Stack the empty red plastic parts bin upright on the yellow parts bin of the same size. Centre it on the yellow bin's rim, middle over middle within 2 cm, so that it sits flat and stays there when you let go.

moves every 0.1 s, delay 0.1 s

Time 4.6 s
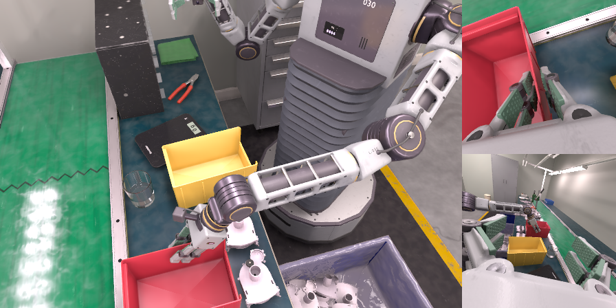C551 R473614472502515401400507499112e517691555 L466690331444581486476500597018e593642377

L502498500500500500482
hold
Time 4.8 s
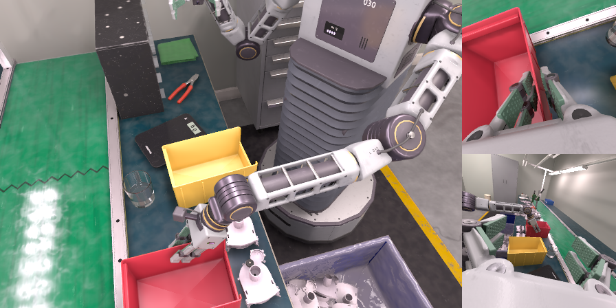C551 R473614472502515401400507499112e517691555 L466690330444581486476500597016e593642377

hold
hold
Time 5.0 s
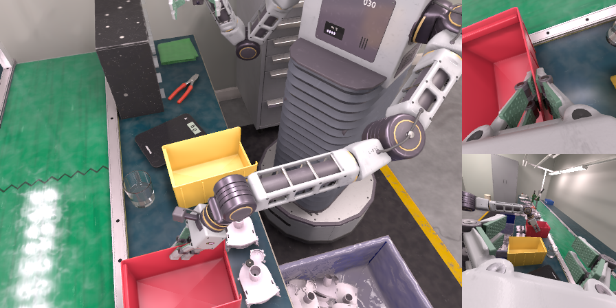C551 R473614472502515401400507499112e517691555 L466690330444581486476500597003e593642377

hold
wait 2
L503491504
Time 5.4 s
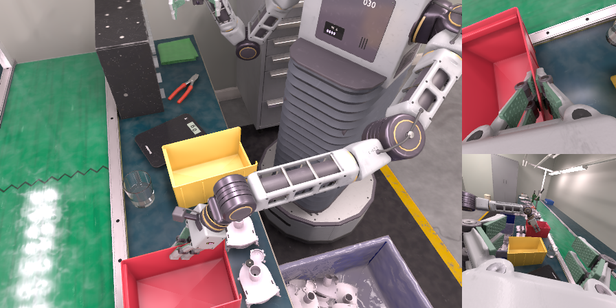C551 R473614472502515401400507499112e517691555 L466690330444581486476500597003e593642377

L503482508
L503469514
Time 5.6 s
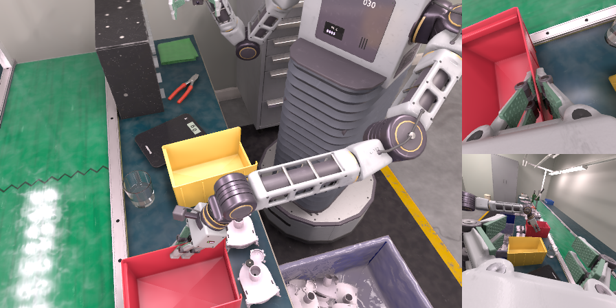C551 R473614472502515401400507499112e517691555 L467688331444582486475500597003e593642376

L504459518
L505451521
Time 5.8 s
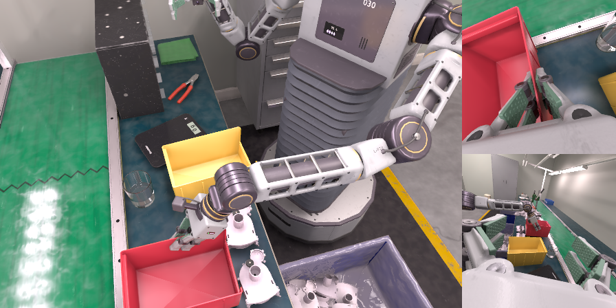C551 R473614472502515401400507499112e517691555 L467681335444582486475499597003e595641375

L505449524e504491494
L505450527e502492496
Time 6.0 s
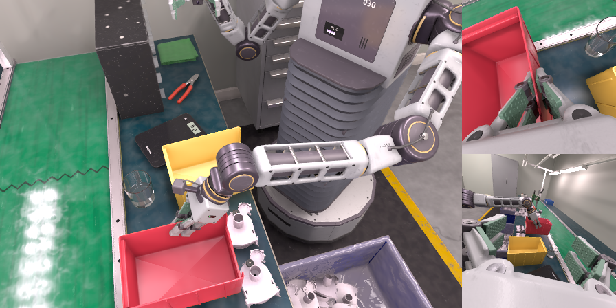C551 R473614472502515401400507499112e517691555 L468671339444582486475499597003e597640373

L505454531498500501500
L506459536
